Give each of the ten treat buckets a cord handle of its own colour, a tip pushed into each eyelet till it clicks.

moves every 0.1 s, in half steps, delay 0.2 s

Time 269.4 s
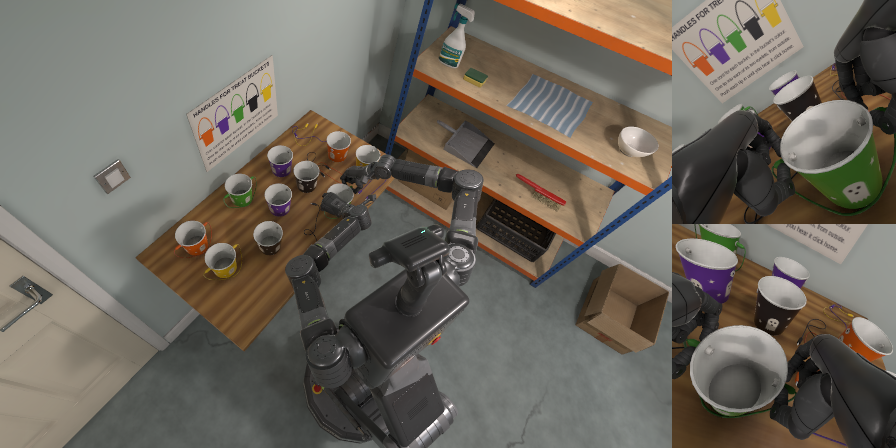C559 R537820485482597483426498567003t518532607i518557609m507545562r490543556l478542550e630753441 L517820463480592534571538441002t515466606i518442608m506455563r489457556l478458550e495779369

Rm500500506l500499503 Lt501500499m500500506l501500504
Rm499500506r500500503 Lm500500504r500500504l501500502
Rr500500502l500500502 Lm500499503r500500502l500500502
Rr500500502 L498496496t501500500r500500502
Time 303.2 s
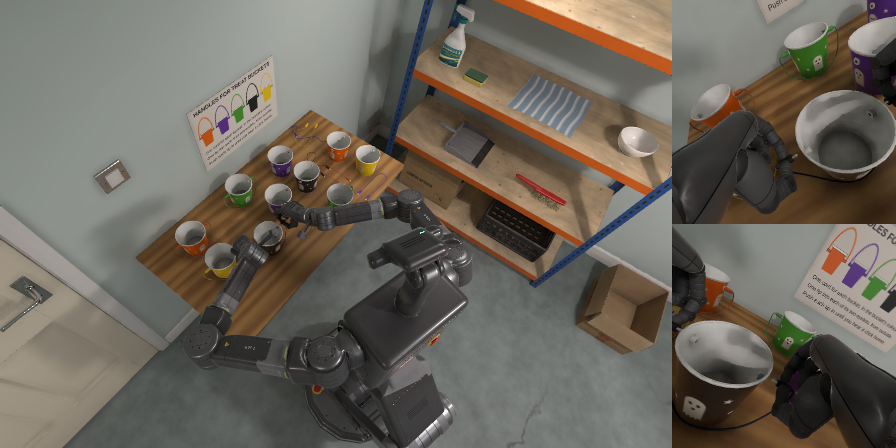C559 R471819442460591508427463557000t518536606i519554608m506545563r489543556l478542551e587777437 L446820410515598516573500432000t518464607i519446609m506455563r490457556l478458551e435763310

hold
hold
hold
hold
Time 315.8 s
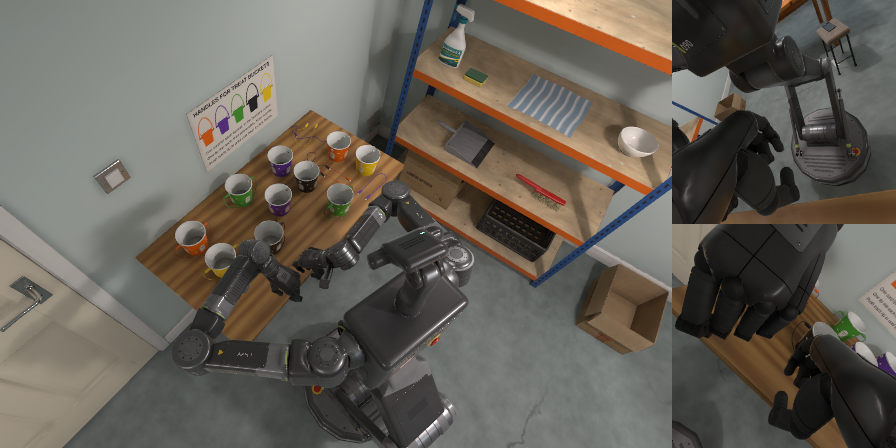C559 R498804381497600495409499540011t517528606i518566607m506543574r490541566l478539559e571766436 L482798358498600496408500539012t517472606i517434608m507457574r490460566l479461560e432752303

hold
L502498500500502500500
hold
hold
B501498499
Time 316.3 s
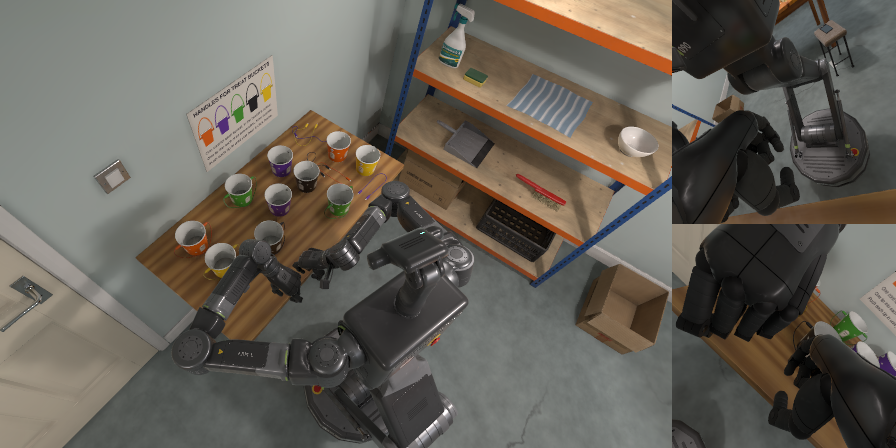C559 R499804380497600495408500540011t517528606i518566607m506543574r490541566l478539559e571766436 L482798358498600495409500541012t517472606i517434608m507457574r490460566l479461560e432752304

B505493497
B511485493
R504498506500500500500 B516477489
B521469486
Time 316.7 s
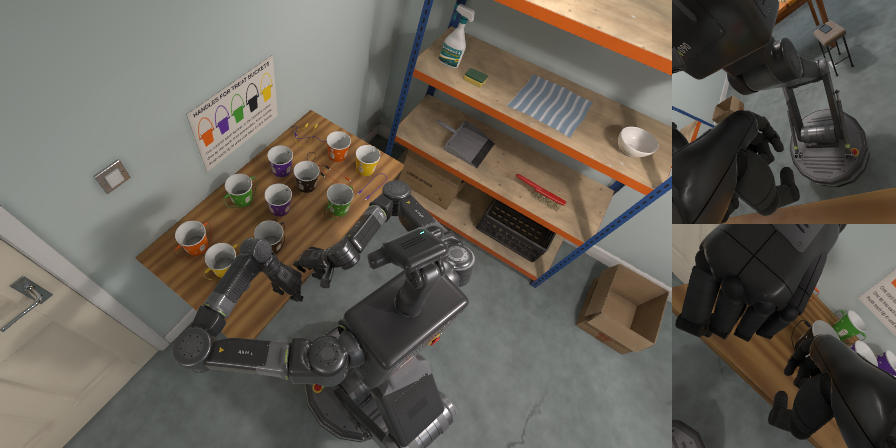C559 R500804382497600495409500541011t517528606i518566607m506543574r490541566l478539559e572766437 L483798359498600496409500541012t517472606i517434608m507457574r490460566l479461560e433752306

L504498506 B526462483
B530457480
B533452477
B535448475
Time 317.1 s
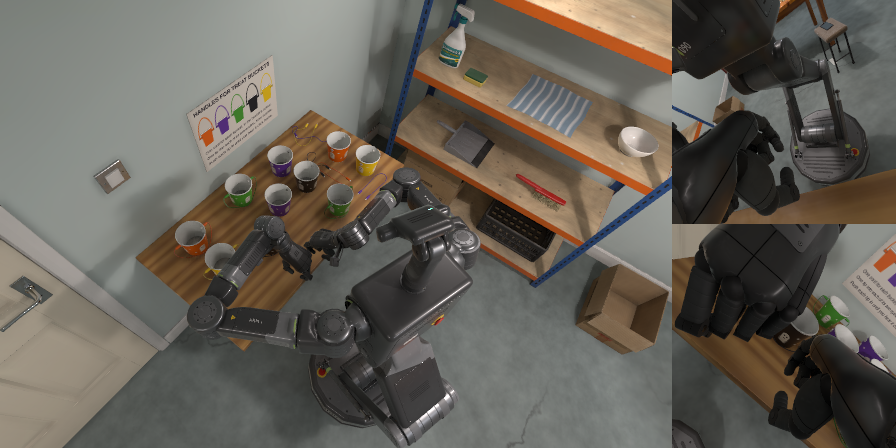C559 R509804403497600496411500545011t517528606i518566607m506543574r490541566l478539559e582766451 L491798380498600496411500546012t517472606i517434608m507457574r490460566l479461560e437752326

B537445474
B538444474
B539443474
B538444474
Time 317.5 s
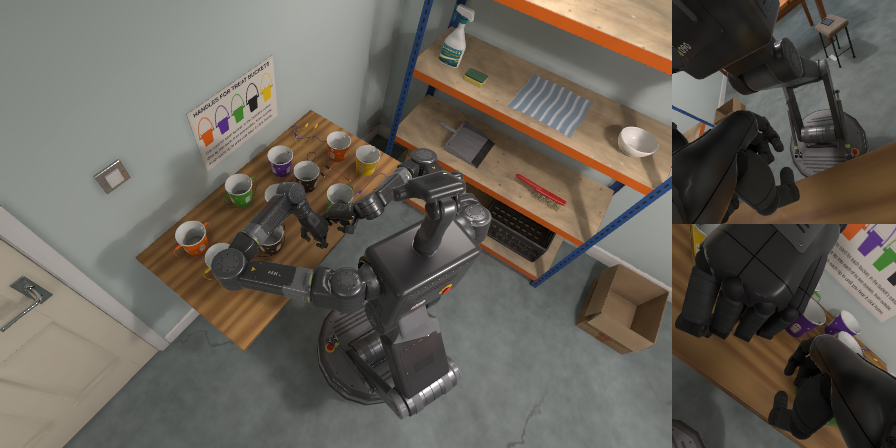C559 R526804436497600496415500552011t517528606i518566607m506543574r490541566l478539559e605766481 L506798416497600496415500553012t517472606i517434608m507457574r490460566l479461560e449752370

B536447475
B535449476
B532453478
B528459481
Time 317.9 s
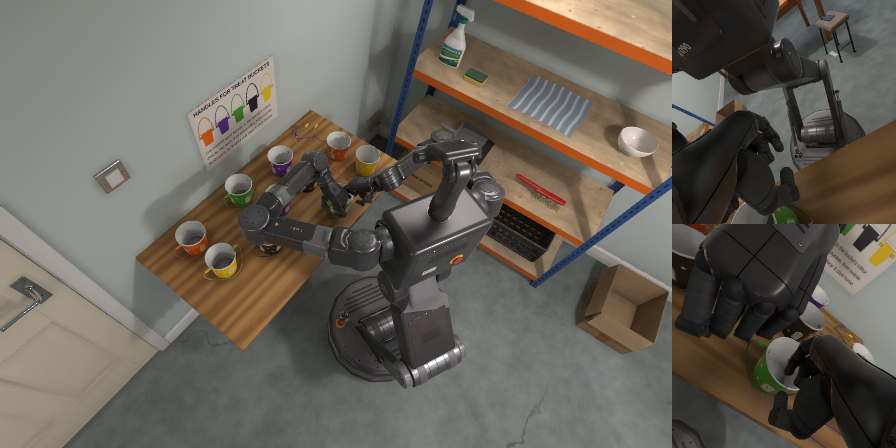C559 R544804465497600496419500559011t517528606i518566607m506543574r490541566l478539559e626766504 L523798446497600496419500559012t517472606i517434608m507457574r490460566l479461560e463752404

B524466484
B519473487
B514480490
B509488494
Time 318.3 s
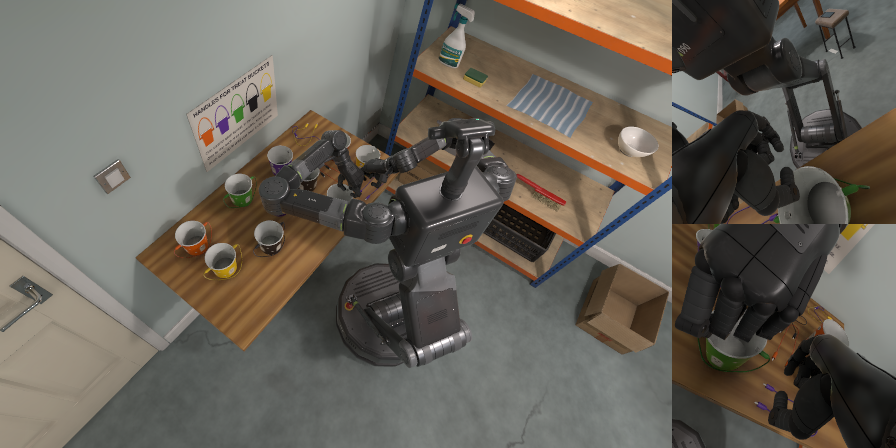C559 R557804483496600496422500562011t517528606i518566607m506543574r490541566l478539559e638766516 L535798465497600496422500563012t517472606i517434608m507457574r490460566l479461560e471752423

hold
hold
hold
hold
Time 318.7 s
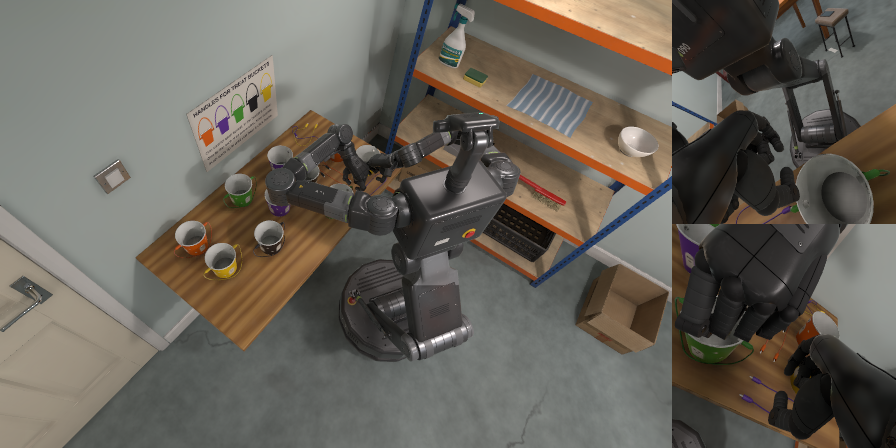C559 R560804488496600496423500564011t517528606i518566607m506543574r490541566l478539559e644766521 L538798470497600496423500564012t517472606i517434608m507457574r490460566l479461560e475752432

hold
hold
hold
hold
